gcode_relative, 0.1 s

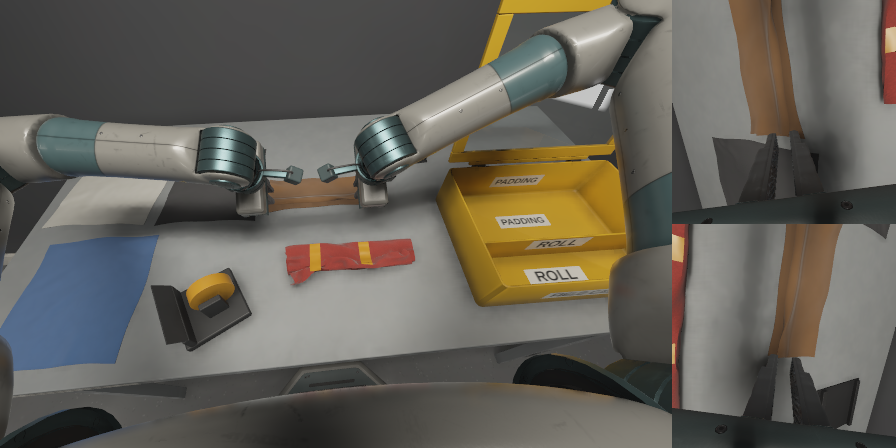R 552 -106 923, 50 0 -86, 86 -1 50, 17. L 554 112 923, 50 -1 -86, -86 0 -50, 17. Base. Head -6 54. Camera 128 -7 1387, 58 -6 -82, -10 -100 0

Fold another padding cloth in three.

T1 G91 G1 X0.1 Y-1.8 Z-0.2
T2 G91 G1 X0.0 Y-1.9 Z0.2
M100 (base) -0.1 5.7 0.0
